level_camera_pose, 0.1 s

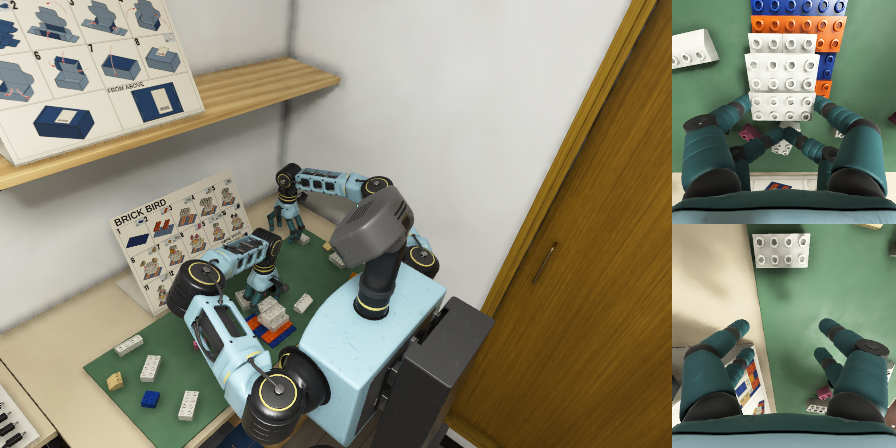R -46 937 1187, 0 100 0, 77 0 -64, 72, tips 18 -44 131, 19 44 131, -19 44 131, -19 -44 131. L -82 961 884, 0 100 1, -62 0 -78, 57, tips 19 34 130, 19 -38 131, -19 -6 124, -19 5 124. Base. Camera 1027, 8 59 80, 99 -14 0
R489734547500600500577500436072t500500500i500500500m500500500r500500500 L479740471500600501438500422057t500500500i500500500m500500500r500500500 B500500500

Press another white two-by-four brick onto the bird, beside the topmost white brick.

L480742471500600501438500422042t500473493i500543485m500508496r500491495
